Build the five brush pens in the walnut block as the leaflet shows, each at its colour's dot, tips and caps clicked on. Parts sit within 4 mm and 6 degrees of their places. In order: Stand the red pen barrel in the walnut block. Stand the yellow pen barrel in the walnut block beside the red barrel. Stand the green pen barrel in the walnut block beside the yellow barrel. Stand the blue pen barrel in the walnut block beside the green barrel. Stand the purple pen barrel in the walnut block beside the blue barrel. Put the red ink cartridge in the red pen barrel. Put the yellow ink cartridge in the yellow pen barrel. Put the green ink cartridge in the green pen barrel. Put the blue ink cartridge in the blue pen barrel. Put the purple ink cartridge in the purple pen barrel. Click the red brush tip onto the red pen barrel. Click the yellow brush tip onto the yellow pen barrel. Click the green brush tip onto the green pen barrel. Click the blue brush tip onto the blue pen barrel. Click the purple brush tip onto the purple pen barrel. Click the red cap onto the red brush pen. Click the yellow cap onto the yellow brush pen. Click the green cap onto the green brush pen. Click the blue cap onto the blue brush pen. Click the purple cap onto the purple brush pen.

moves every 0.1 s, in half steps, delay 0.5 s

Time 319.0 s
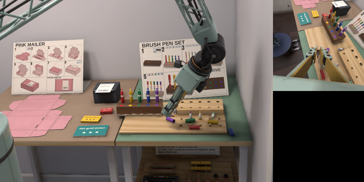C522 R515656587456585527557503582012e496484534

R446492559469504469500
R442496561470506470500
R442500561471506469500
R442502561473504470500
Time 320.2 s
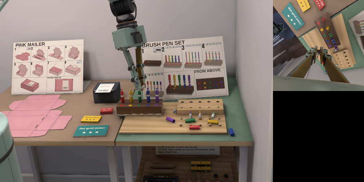C522 R486640616516594471572509569012e439464577

R449530549470506467500
R470534527479502478500
R485530511490500487500
R497518500
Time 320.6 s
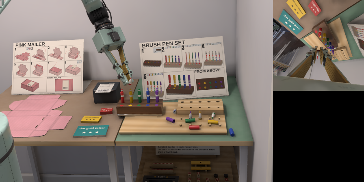C522 R470640633539576447578504563012e413486605

R500512500
hold
hold
R500502500
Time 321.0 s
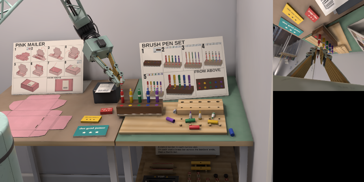C522 R463645640548560436580501560012e405505616

hold
hold
hold
hold
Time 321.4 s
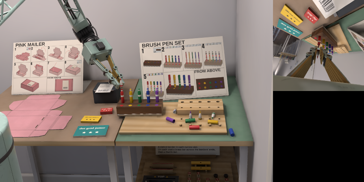C522 R463647640549559436580500560012e403509617

R500502500498500499500
R500506500
R500510500498500499500
R500510500497500497500
R500510500
R500512500
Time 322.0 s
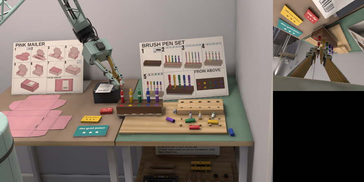C522 R463647640549559436580500560012e404509617

R498512499
R500512500
R500512500
R500512500
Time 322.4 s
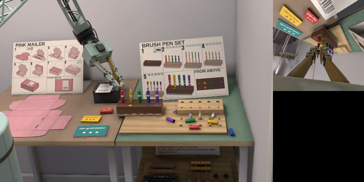C522 R463649640549558435580500560012e403511618

R500512500
R500512500
R500512500
R498512499
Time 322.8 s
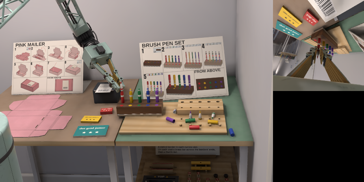C522 R463651640549557435580500560012e403514619

R498516499
hold
R501514498
hold
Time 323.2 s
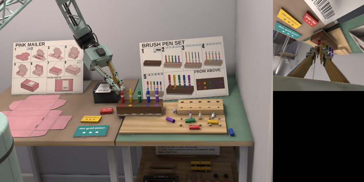C522 R463653640549557435580500560012e403516619

hold
R501508498
R501502498503500503510
R503502497503500503507
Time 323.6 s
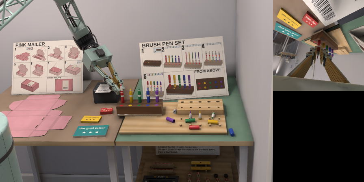C522 R462654640550556434580499560012e403517620

hold
hold
R499498502
hold
hold
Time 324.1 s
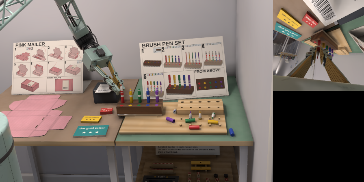C522 R463654640550557435580500560020e403516620

hold
R496490505
R494474511
R492448516500498503500
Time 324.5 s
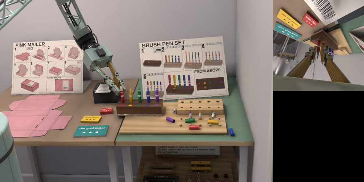C522 R463654639549558435580500560019e404516619

R496428515503494505505
R517418501508490512500
R544420485512484520500
R581446465514482527500
R605472452515480528500
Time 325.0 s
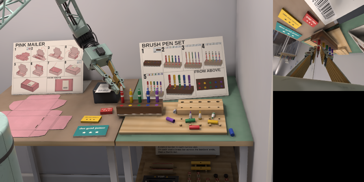C522 R462651641549558435580500560019e402512619

R621492445515480528500
R627496441517478527500
R627498441517478527500
R625500440518478528500
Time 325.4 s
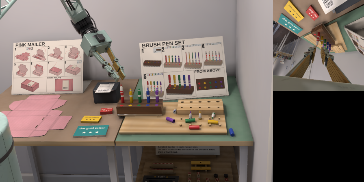C522 R467635640549566444573504568024e407489608

R625500440518478528500
R627496441520478527500
R627498441518478525500
R627502441518478525500
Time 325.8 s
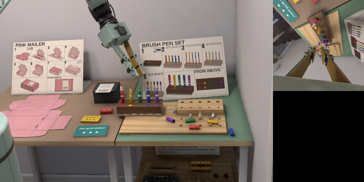C522 R488633630543579456563509577024e422477596

R617514444518478525500
R605528452518478525500
R583560462518478525500
R564592473518478525500
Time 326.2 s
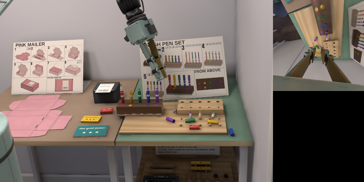C522 R517633617530591473546511588024e449467574

R543612479516480521500
R530610486514482517500
R515582492512488510500
R507552498509494505500
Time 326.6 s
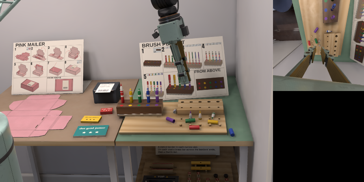C522 R538636607517597485532509594024e464469561

R499522502
R499512502
hold
hold
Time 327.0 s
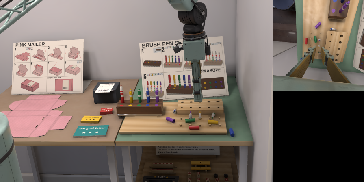C522 R549658602501600497516503599024e485489555

hold
hold
hold
hold
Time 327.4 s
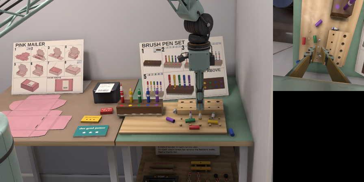C522 R550663601500600500514500599024e486491555

hold
R500508500
R500518500
R499530502
R499534502
R499538502
R500538500
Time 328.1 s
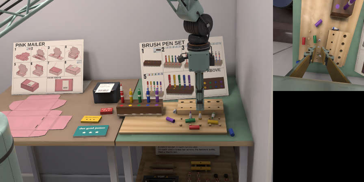C522 R550663601500600500514500599024e486490555

R500530500
R500522500
R498514499
R500508500
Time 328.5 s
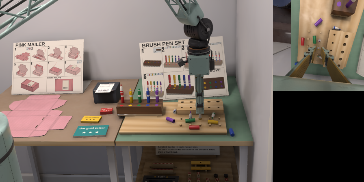C522 R550669602500600500515500599024e488496556

R500502500
hold
R498502499500502500476
hold
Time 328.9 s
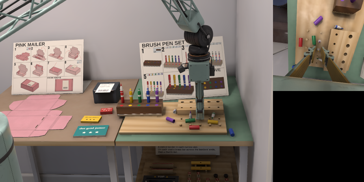C522 R550675602500600500514500599024e489499557

R500500500500500500500
hold
hold
hold
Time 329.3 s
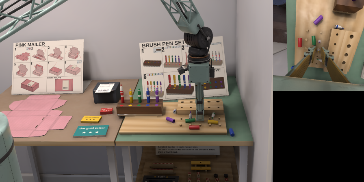C522 R550675602500600500515500599024e489500557

hold
hold
R500488500
R500474500
